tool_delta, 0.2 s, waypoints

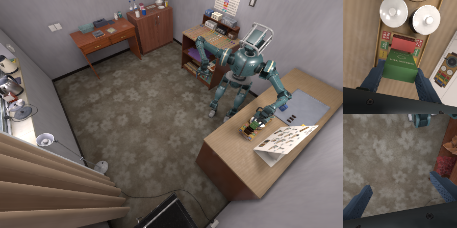R 305 1093 1175, 0 100 0, 86 0 -52, 110. L 742 1144 628, -1 100 -1, 62 0 -78, 55. Base. Camera 1298, -2 84 54, 100 3 0

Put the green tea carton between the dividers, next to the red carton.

R500500500 L500500510500500500495 B500500500
